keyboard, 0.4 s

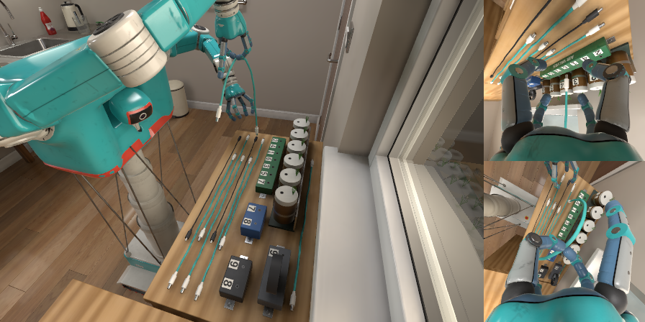R -23 230 715, 13 96 24, 85 2 -53, 1, tips 0 -7 112, 76 0 122, 0 7 112, -85 0 118. L -14 514 887, 34 80 -49, 31 39 87, 72, tips 0 43 123, 42 0 123, 0 -42 123, -42 0 123. Base. Camera 672, -2 66 75, 100 4 0

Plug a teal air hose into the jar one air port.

R> x1 L> d4 f1 s3 x19 thumb 0 -12 0 index -12 0 0 middle 0 12 0 ring 12 0 0
